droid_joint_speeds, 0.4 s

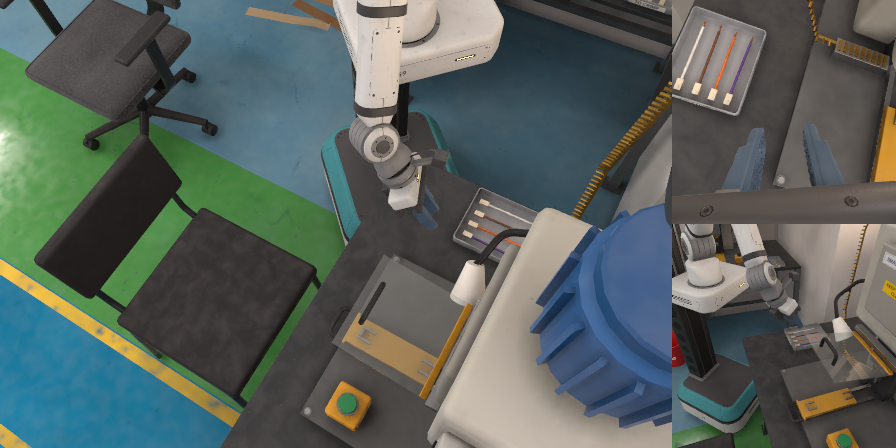R joints 24 30 119 60 35 36, 555 -98 218, 36 39 -85, 90 -40 19, 32. Torso joints 589. Camera 1015 -321 1219, -44 4 -90, 25 97 -8

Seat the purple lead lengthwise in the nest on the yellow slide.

[-0.37, 0.19, 0.30, 1.23, -0.25, -0.31, 0.71, 0.000]
